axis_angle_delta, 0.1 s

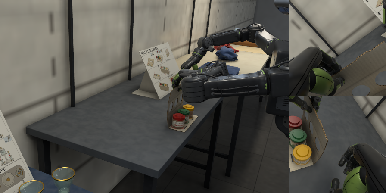R 466 -246 972, -16 8 -98, 79 61 -8, 16, tips 17 25 106, 17 69 108, 6 43 74, -10 40 66, -21 40 59. L 482 -57 990, 48 -6 -88, -87 11 -48, 0, tips 16 -40 123, 22 -53 125, 5 -53 125, -12 -54 121, -27 -59 109. Base. Camera 185 1273 1427, 31 -89 -34, -94 -35 5

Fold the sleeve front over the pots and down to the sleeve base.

right position: -0.2 2.0 1.2; rotation: -0.33 -0.01 -0.95 9.5; gripper: 1.6; thumb: 0.0 0.0 0.0; middle: 0.0 0.0 0.0; little: 0.0 0.0 0.0
left position: -2.6 0.4 -1.2; rotation: -0.13 -0.99 0.10 5.1; thumb: 0.3 -2.6 -1.2; index: -0.2 1.4 -0.6; middle: 0.0 0.8 -0.4; ring: 0.0 0.4 -0.2; little: 0.0 0.0 0.0
base: 0.0 0.0 0.0
